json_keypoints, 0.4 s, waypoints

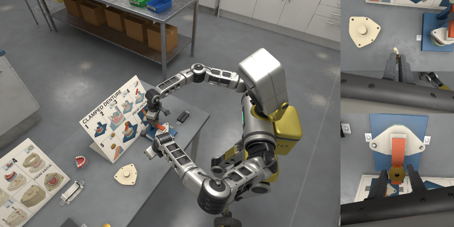R 548 -63 108, 0 0 -100, 16 99 0, 41. L 508 163 174, 35 -24 -91, -57 -82 0, 8. Base. Camera 326 665 1087, 12 -63 -77, -98 -17 -1
{"right": {"points": [548.1, -63.0, 228.1, 543.4, -93.1, 108.1, 553.1, -32.9, 108.1]}, "left": {"points": [466.4, 192.7, 282.3, 500.0, 152.0, 173.7, 515.8, 174.8, 173.6]}, "base": [0.0, 0.0, 0.000]}

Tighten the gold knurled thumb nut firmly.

{"right": {"points": [548.0, -63.4, 228.0, 551.9, -73.1, 108.0, 544.3, -53.5, 108.0]}, "left": {"points": [466.4, 193.1, 282.1, 502.2, 155.2, 173.6, 513.8, 171.7, 173.5]}}
